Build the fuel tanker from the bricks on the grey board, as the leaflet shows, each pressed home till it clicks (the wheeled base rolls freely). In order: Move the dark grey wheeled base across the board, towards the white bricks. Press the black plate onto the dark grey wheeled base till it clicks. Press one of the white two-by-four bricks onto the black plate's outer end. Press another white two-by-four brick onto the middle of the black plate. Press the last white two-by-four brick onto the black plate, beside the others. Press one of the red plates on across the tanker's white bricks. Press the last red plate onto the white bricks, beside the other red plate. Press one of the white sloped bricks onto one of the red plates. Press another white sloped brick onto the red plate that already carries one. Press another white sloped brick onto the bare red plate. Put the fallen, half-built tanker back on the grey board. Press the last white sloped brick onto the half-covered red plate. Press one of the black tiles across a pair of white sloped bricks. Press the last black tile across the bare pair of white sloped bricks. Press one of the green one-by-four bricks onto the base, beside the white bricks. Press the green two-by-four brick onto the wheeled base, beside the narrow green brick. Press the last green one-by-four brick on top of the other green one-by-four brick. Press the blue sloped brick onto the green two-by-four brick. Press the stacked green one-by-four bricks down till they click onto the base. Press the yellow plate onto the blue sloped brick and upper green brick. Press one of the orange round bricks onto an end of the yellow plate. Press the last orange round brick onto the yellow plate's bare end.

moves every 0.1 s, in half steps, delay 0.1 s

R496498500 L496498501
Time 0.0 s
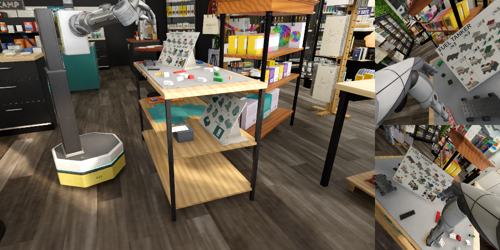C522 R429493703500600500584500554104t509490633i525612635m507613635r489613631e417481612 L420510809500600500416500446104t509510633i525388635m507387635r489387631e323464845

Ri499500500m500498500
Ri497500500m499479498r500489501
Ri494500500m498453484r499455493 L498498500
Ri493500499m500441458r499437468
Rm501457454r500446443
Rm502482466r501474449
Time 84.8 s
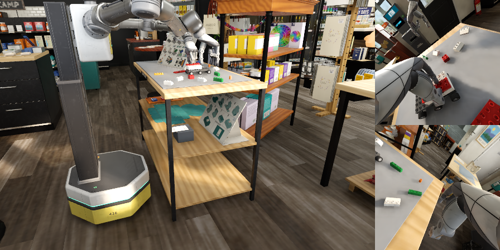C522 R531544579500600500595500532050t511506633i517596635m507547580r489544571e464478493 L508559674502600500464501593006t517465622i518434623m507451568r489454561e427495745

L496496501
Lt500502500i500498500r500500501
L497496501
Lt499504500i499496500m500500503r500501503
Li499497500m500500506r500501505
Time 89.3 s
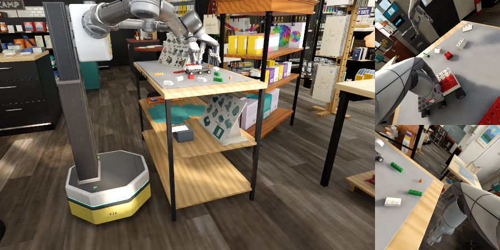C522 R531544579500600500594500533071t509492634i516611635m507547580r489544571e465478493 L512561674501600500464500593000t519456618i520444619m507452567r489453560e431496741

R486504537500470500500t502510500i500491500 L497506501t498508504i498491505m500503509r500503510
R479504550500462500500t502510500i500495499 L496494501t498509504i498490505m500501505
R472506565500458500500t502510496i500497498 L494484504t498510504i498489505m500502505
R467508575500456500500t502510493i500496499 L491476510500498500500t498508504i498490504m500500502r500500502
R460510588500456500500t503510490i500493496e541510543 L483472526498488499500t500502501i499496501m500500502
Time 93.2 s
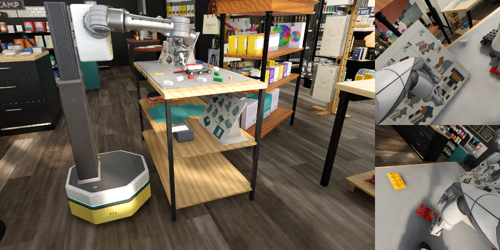C522 R488567690500600500437500578018t516527622i517575623m507547580r489544571e491501588 L477544740500600500405500469005t517465622i518434624m507453580r489457571e372479768

R498524499e495516509
R498526499502500501500e495520509
R498522499
R499514497t500503500i500497500
R499506497t501505500i500496500
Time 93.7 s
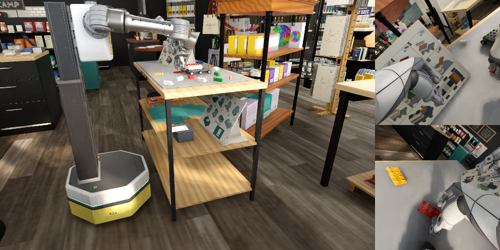C522 R488573691500600500437500578018t516527622i517575623m507547580r489544571e490504589 L477544740500600500405500469005t517465622i518434624m507453580r489457571e372479768

R499502497t501505500i501496500
Rt501505500i501495500
Rt501505500
Rt501505500i500496500
Rt501505500i500496500
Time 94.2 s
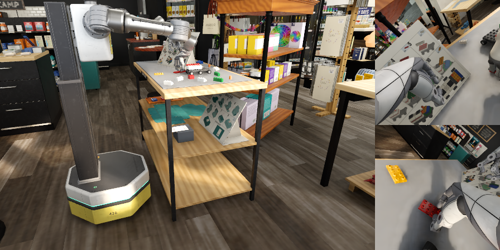C522 R488574691500600500437500578009t517533622i518570623m507547580r489544571e490505589 L477544740500600500405500469005t517465622i518434624m507453580r489457571e372479768

Rt501505500i500496500
Rt500501500i500499500
R499494497t500504498i500497498m500500499r500500499
R499486497t501507497i501494497m500500497r500500497
R499474496t501508497i502492497m500500496
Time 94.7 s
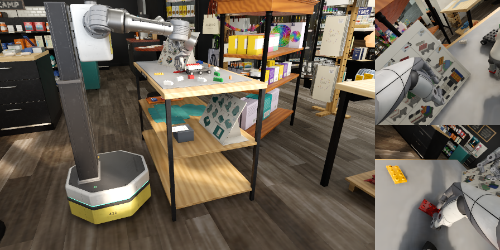C522 R488574691500600500437500578004t517537623i518568624m507547580r489544571e490505589 L477544740500600500405500469005t517465622i518434624m507453580r489457571e372479768

R503464491500504500500t501508497r500500497
R511454485500510500500t500508497i501491496m500500497r500500497
R520446479500514500500t500506498i500494497m500500497r500500497
R526440471500516500500t500504499i500496498m500500497r500500497e511460466
R538438462500516500500m500500497r500501497e511460461
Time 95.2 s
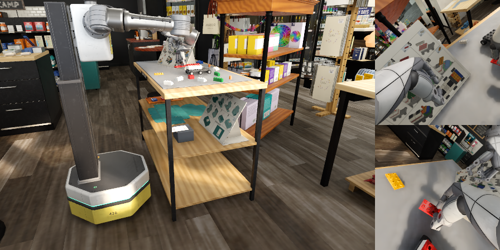C522 R491562688500600500443500582004t517537622i518568624m507547574r489544566e492499585 L477544740500600500405500469005t517465622i518434624m507453580r489457571e372479768

R548446451500516500500i501495498m500500497e510466451
R559462442500516500500t500505498m500501498
R561480438499516502500t500505498i501494498m500501498r500501499
R559490444499516502500t500506498
R550498451500516500500t500505498r500501499
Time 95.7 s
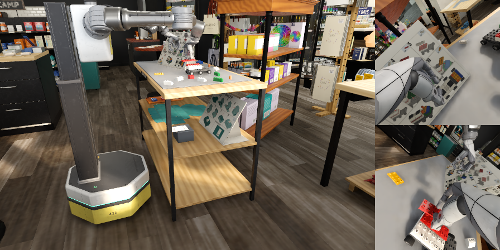C522 R504552676500600500455500589004t517537623i518568624m507548571r489545563e495491570 L477544740500600500405500469005t517465622i518434624m507453580r489457571e372479768

R540504461500518500500
R527510469500516500500e502498475
R514516482500512500500t500506498m500500499
R504514493501508498500t500506498i501494497r500500499
R499508497t500506498
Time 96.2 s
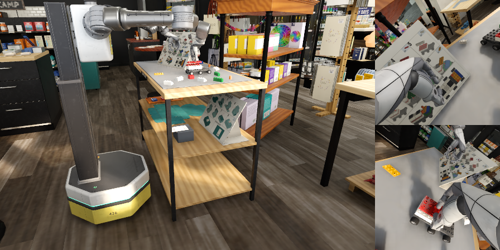C522 R514554667499600500469499595005t517537622i518568624m507548570r489546562e495491562 L477544740500600500405500469005t517465622i518434624m507453580r489457571e372479768

Rt500506498m500501499
Rt500506498
Rt500506498m500500499r499501499
Rt500506498m500500499
R499500497t500506498
R499504497502498501500
R501506496
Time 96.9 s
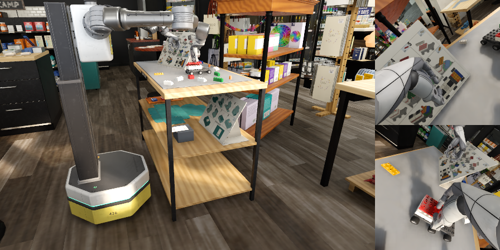C522 R514556667500600501470499595005t517537622i518568624m507549568r488547560e495491562 L477544740500600500405500469005t517465622i518434624m507453580r489457571e372479768

R501508496503498499500
R501508498
R498506499
R496504499
R497502497
